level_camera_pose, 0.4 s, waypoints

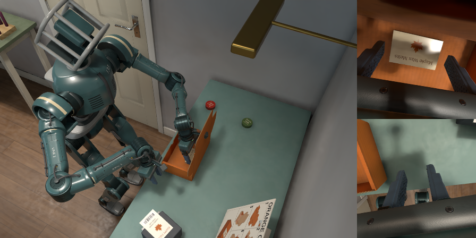R -120 1128 605, 21 98 -7, -39 1 -92, 32. L 38 1214 778, 22 97 -10, -42 0 -91, 96. Base. Camera 2061, -2 78 63, 100 3 0
R470782401521598493461501408032 L510803445522597490458500409096 B500500500

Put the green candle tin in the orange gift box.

L510786452523597490459500409096
